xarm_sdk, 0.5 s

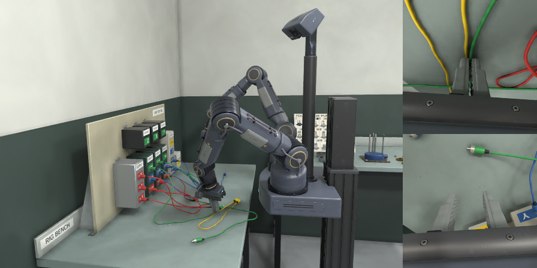R 485 -359 162, 19 -9 -98, 42 91 0, 34. L 357 143 18, -15 -33 -93, 91 -42 0, 2. Base. Camera 137 1500 574, 20 -97 -16, -98 -20 -2
right.set_servo_cartesian([485.0, -359.4, 162.4, 180.0, 12.0, 155.4])
right.set_gripper_position(265)
left.set_servo_cartesian([356.8, 143.2, 17.8, 179.9, 21.1, 65.4])
left.set_gripper_position(19)
base.move(0.0, 0.0, 0.0)

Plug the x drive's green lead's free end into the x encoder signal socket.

right.set_servo_cartesian([485.1, -359.6, 162.5, 180.0, 12.0, 155.4])
left.set_servo_cartesian([388.7, 165.7, 17.4, 179.3, 21.1, 65.2])
left.set_gripper_position(220)
base.move(0.1, 0.0, 0.0)
